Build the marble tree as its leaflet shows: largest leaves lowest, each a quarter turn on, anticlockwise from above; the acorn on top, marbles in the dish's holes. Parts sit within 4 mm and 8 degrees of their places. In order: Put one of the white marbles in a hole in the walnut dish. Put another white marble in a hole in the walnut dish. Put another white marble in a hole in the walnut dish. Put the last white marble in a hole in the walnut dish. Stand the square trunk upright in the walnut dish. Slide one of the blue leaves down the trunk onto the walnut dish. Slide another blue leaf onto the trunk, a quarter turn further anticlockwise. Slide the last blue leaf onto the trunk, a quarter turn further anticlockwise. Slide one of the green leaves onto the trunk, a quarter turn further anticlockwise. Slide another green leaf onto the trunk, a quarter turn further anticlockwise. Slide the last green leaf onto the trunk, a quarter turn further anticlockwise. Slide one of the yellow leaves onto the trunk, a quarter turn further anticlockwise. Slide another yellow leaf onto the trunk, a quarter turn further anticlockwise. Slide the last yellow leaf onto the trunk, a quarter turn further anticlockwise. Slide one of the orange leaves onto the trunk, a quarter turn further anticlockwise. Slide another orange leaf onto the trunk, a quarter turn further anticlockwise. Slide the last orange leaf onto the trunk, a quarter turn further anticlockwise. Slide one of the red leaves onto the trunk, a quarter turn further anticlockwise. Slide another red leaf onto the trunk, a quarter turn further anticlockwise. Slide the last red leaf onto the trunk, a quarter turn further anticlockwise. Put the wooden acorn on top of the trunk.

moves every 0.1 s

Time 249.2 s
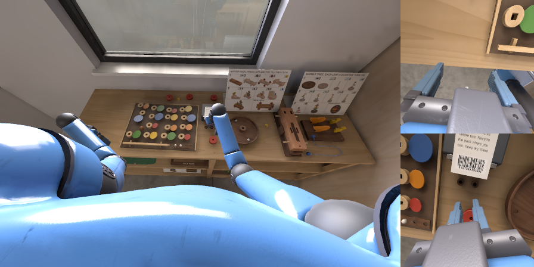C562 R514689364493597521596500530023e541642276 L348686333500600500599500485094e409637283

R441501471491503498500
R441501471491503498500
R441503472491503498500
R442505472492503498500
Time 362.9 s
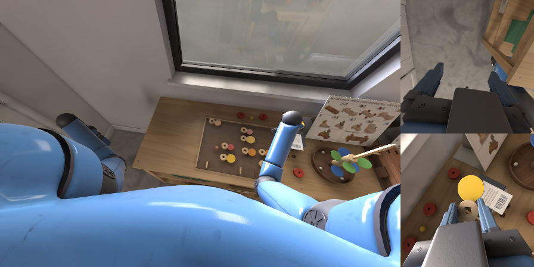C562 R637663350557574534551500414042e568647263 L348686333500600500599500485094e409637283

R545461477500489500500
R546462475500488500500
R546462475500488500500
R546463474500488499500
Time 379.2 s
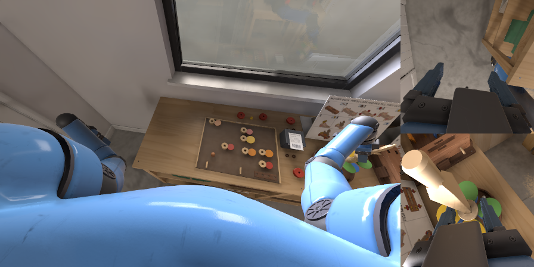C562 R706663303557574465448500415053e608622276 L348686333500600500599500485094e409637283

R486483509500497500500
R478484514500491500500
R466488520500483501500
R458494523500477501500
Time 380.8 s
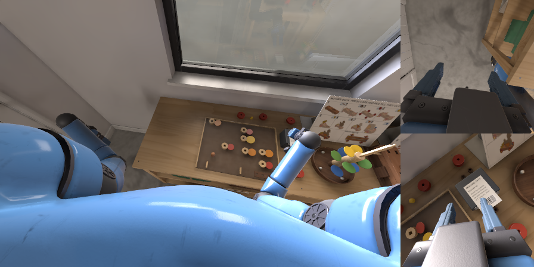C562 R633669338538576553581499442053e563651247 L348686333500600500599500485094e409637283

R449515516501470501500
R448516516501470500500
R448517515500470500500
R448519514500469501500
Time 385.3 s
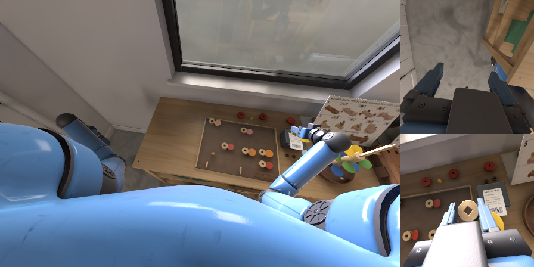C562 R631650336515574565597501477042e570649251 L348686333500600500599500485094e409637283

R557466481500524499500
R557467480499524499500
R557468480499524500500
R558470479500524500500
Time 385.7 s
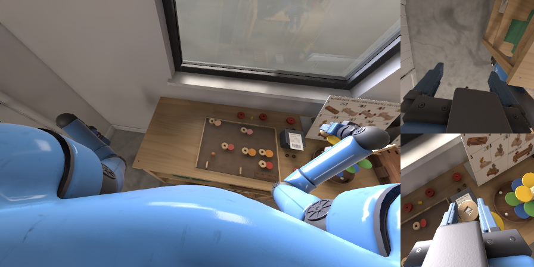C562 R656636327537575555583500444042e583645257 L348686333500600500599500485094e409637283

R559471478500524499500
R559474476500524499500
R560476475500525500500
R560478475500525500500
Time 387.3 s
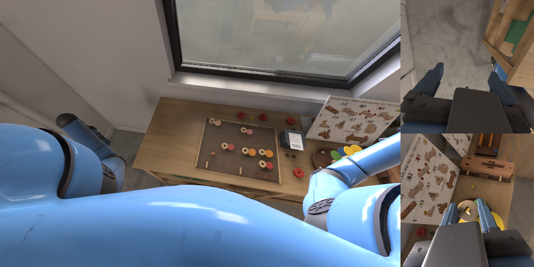C562 R707623305565574516524500403042e611625266 L348686333500600500599500485094e409637283

R499520500
R500523500
R500528500
R500538500
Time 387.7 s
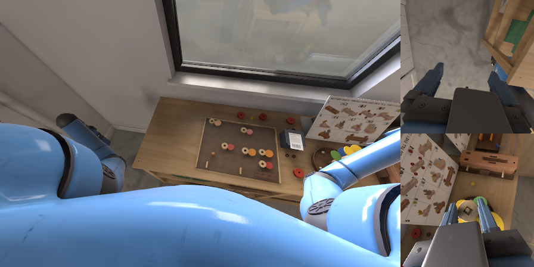C562 R707635305565574516523500403042e608629264 L348686333500600500599500485094e409637283

R500548500
R501550499
R500545499
R500533499
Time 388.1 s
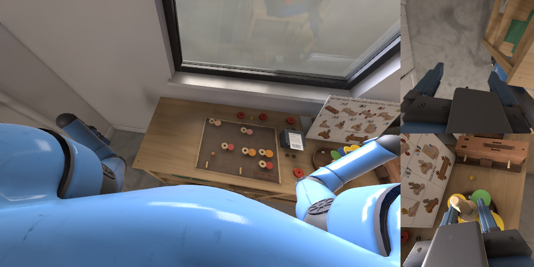C562 R707656305565575516524500403042e602634261 L348686333500600500599500485094e409637283

R500520500
R500509500
hold
hold
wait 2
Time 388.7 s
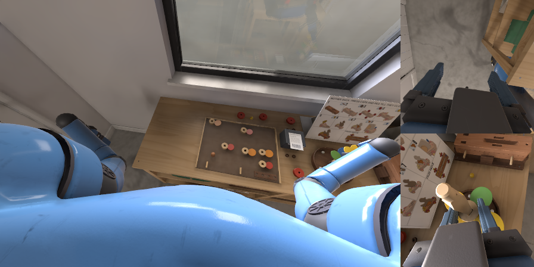C562 R708659305565574516524500403042e600635260 L348686333500600500599500485094e409637283

R500499500500500500511
hold
hold
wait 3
R499499499
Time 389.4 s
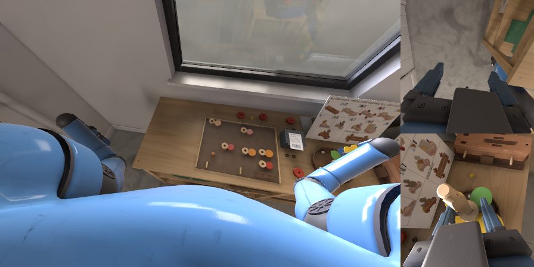C562 R708659305565574516524500403053e600635260 L348686333500600500599500485094e409637283

R496494499
R492489498
R486485498
R479484498
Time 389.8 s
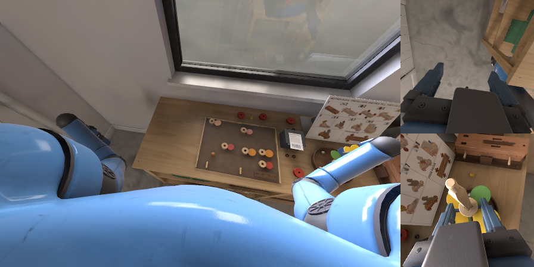C562 R704655304565574516524500403053e598637259 L348686333500600500599500485094e409637283

R466487502500499500500
R453494506
R444502509500498500500
R440509511499497501500
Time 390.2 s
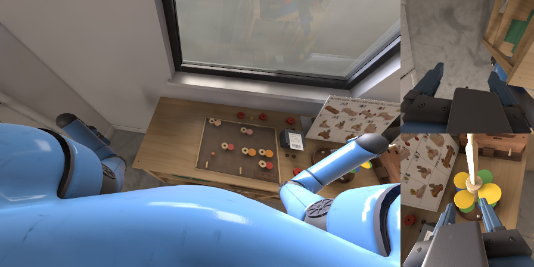C562 R685652306565574517526500403053e586643257 L348686333500600500599500485094e409637283

R439513512499497501500
R439516513500497500500
R439519513500496500500
R440520513500496501500
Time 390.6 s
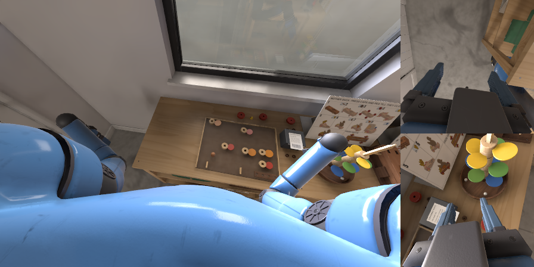C562 R658659312564574520531499405053e569650250 L348686333500600500599500485094e409637283

R440520513500496501500
R440521513500496500500
R440522513500495500500
R441522513500495500500
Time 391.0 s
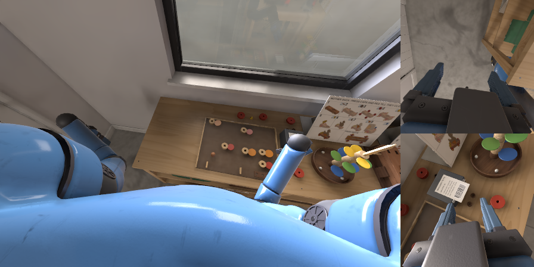C562 R632667318562574524536499407053e556652240 L348686333500600500599500485094e409637283

R441522513500495501500
R441523513501495501500
R441524512501495500500
R441526512500494500500
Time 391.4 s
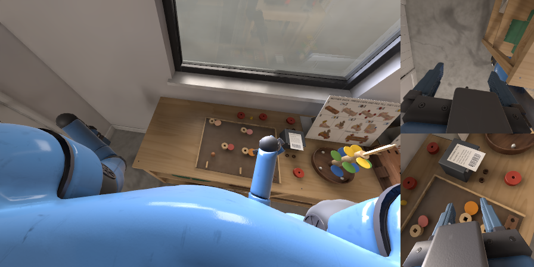C562 R606677323561574529543500410053e553652230 L348686333500600500599500485094e409637283

R442529512500494501500
R445531511500495501500
R453532509500495500500
R463532508500496500500
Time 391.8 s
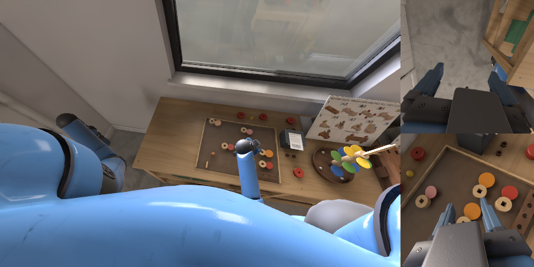C562 R582690328559574533550499413053e555652229 L348686333500600500599500485094e409637283

R476526505500497501500
R488518502
R495509501
hold
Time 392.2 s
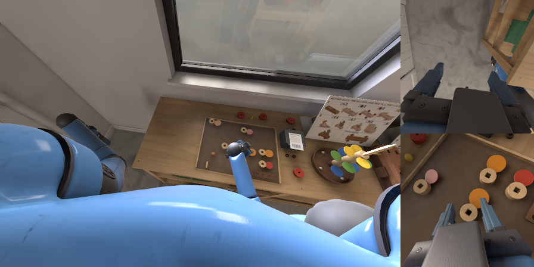C562 R576698329558574534552500414053e555652230 L348686333500600500599500485094e409637283

R500500500
hold
R500501500
R500508500
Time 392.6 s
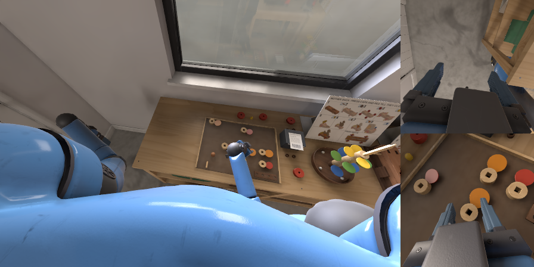C562 R576698329557574535552500414053e555652230 L348686333500600500599500485094e409637283

R500516500
R500519500500499500500
R499517500
R500511500
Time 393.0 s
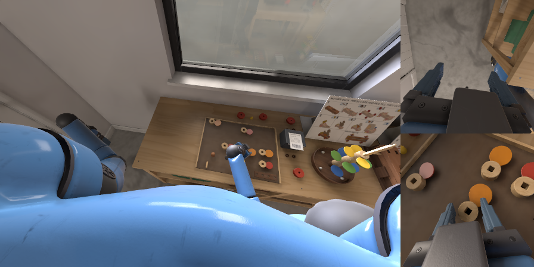C562 R575706329557574535553500415053e555652230 L348686333500600500599500485094e409637283

hold
hold
hold
R500499499500500500460
R500500499500500500460
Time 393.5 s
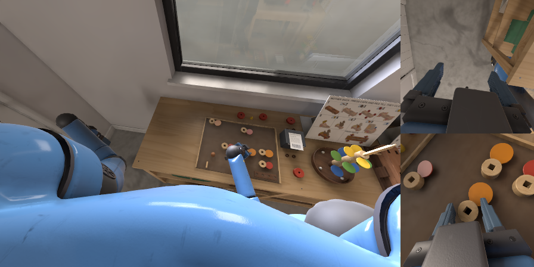C562 R575707329557574535553500415053e555652230 L348686333500600500599500485094e409637283

R500500500500500500460
hold
hold
R500500500500500500490
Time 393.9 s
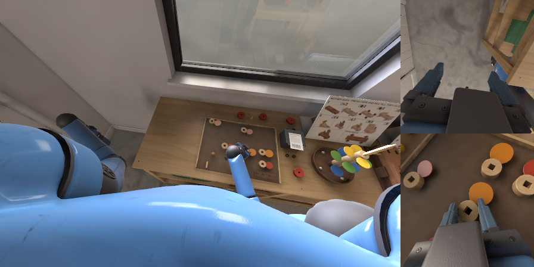C562 R575707329557574535553500415042e555652230 L348686333500600500599500485094e409637283

R500496500500500500490
R500489500500500500490
R502481499
R506474499
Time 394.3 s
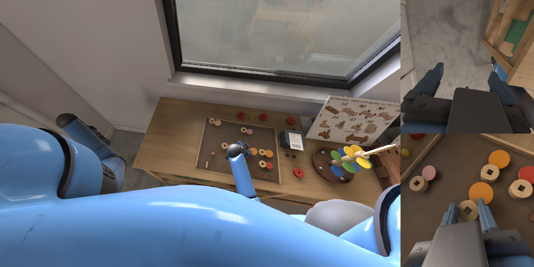C562 R576701329557574535553500415042e555652230 L348686333500600500599500485094e409637283

R515467498500502500500
R527459497500504500500
R537456495500505500500
R544455494500505499500
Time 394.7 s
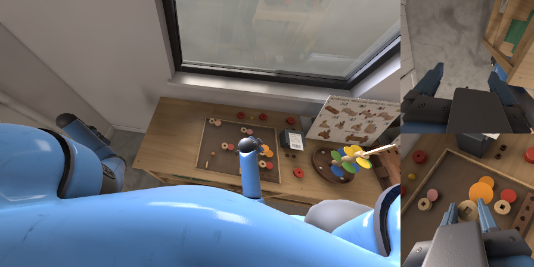C562 R589683327558575532548500412042e554652229 L348686333500600500599500485094e409637283

R548456493500505499500
R550458492500506499500
R551460492500506499500
R552461492500506500500
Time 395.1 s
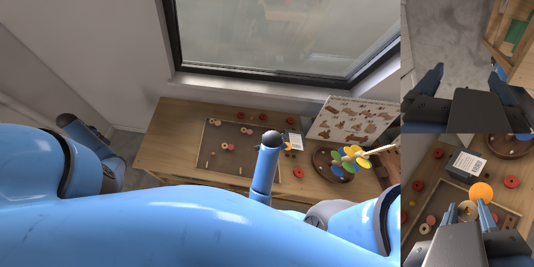C562 R611664324561575528541500409042e554652236 L348686333500600500599500485094e409637283

R552461492500505500500
R553462492500505499500
R554463491499505499500
R554463490499505499500
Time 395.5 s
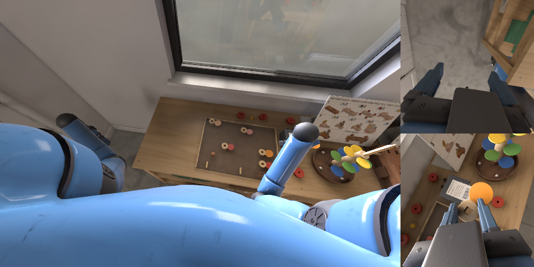C562 R634648320562575523535500406042e562651249 L348686333500600500599500485094e409637283

R554464490500504500500
R554466490500504500500
R555467490500504499500
R556468489500504499500
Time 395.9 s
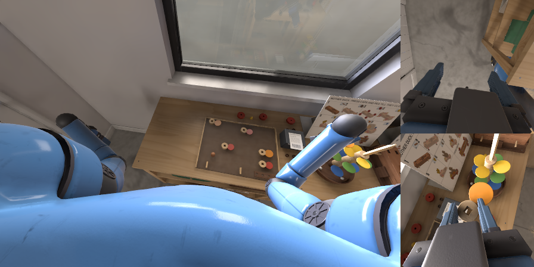C562 R659633315564574519529500404042e578645261 L348686333500600500599500485094e409637283

R557470488500503500500
R557473488500502500500
R559477488500502500500
R560481487500502499500
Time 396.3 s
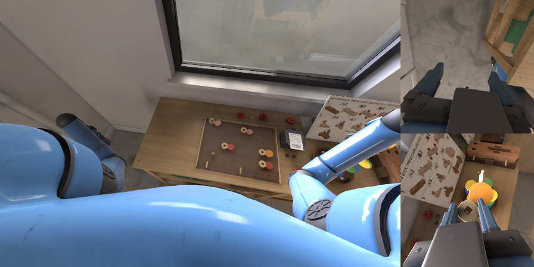C562 R684622310564575517526500403042e597635267 L348686333500600500599500485094e409637283

R558487487
R553494488501501499500
R542499491
R527501495
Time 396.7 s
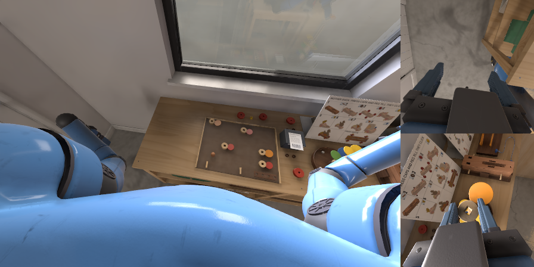C562 R705620305565574516524500403042e610625266 L348686333500600500599500485094e409637283

R513502498500500500500
R504502500
hold
hold
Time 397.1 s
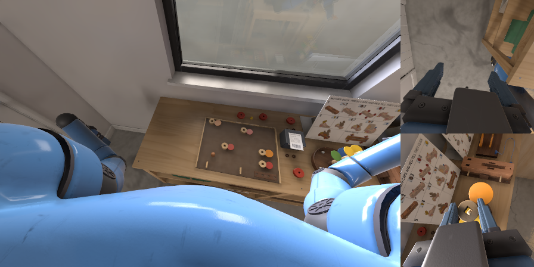C562 R708620305565575516524500403042e613624266 L348686333500600500599500485094e409637283

hold
R499506500
R499512500
R499516500
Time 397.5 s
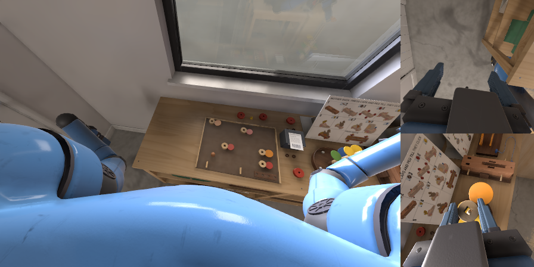C562 R707624305565575516524500403042e611625265 L348686333500600500599500485094e409637283

R499519500
R500521500
R500524500
R500532499
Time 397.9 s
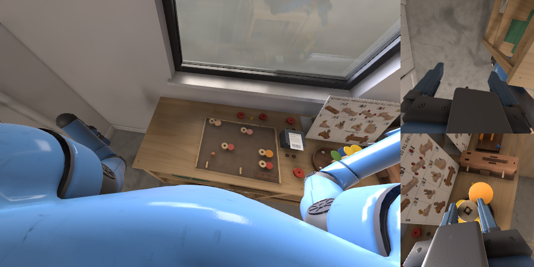C562 R708634305565575516524500403042e608629264 L348686333500600500599500485094e409637283

R500541499
R500544500
R500541500
R500530500
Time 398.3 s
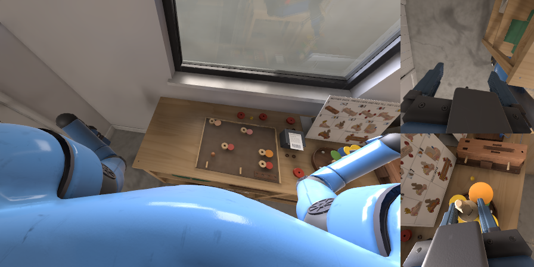C562 R708652305565575516524500403042e603634261 L348686333500600500599500485094e409637283

R500518499
R499508499
hold
hold
hold
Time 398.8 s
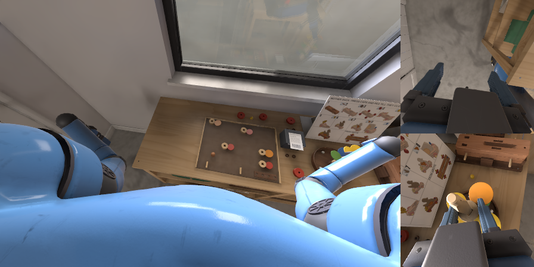C562 R707656304565575516524500403042e601635260 L348686333500600500599500485094e409637283

hold
R501499500500500500511
hold
hold
hold
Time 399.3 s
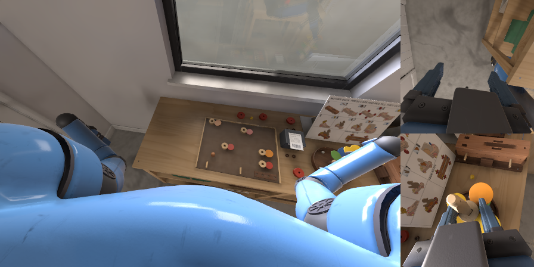C562 R708655305565575516524500403053e601635260 L348686333500600500599500485094e409637283

hold
hold
R499499500
R495494499
R491488498
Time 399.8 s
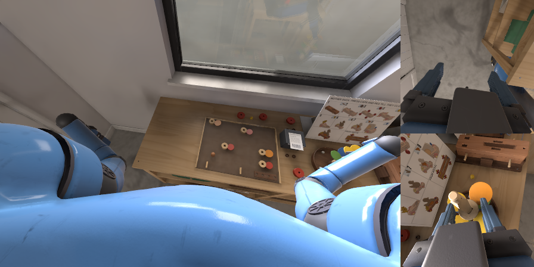C562 R706654304565575516524500403053e601635260 L348686333500600500599500485094e409637283

R484483498500501500500
R475481499500502500500
R460488502500503500500
R447496506500505500500
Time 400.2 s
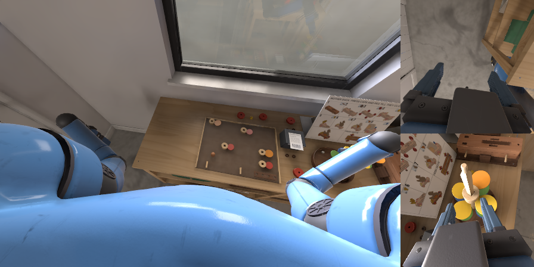C562 R692648305565574514521500402053e594639260 L348686334500600500599500485094e409637283

R440507510499506500500
R439516512499506500500
R440523513500505500500
R441526514500504500500
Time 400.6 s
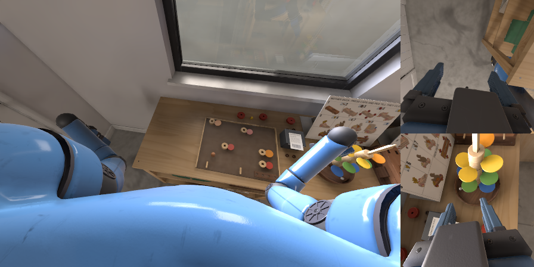C562 R666655310567574509513500401053e577646257 L348686333500600500599500485094e409637283

R442528514500504500500
R442529513500504500500
R442529513500503501500
R444530513500502501500
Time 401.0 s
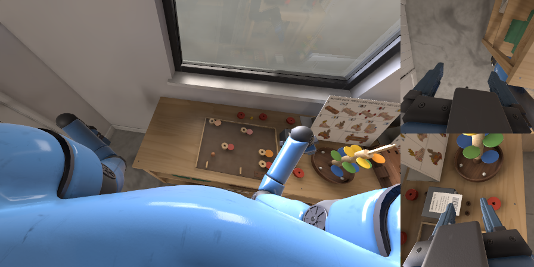C562 R640667317567574505508500400053e563650250 L348686333500600500599500485094e409637283

R445532513500502500500
R445534513
R446536513500501501500
R449538512
